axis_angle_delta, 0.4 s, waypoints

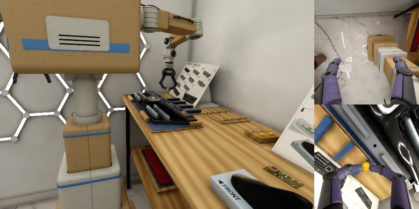R 296 -503 90, 0 1 -100, 67 74 1, 13, tips 0 -17 129, 0 13 130. L 254 256 171, 0 0 -100, 0 -100 0, 126, tips 0 75 146, 0 -74 147. Base. Camera -816 -35 328, 91 -32 -27, -33 -94 3

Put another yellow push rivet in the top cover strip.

right position: 12.9 4.2 -0.3; rotation: -0.02 0.02 -1.00 17.1; gripper: 0.0; thumb: 0.0 0.4 -0.2; index: 0.0 -0.8 -0.4
left position: 0.1 0.0 0.0; rotation: -0.35 0.92 0.18 0.1
base: 0.0 0.0 0.0
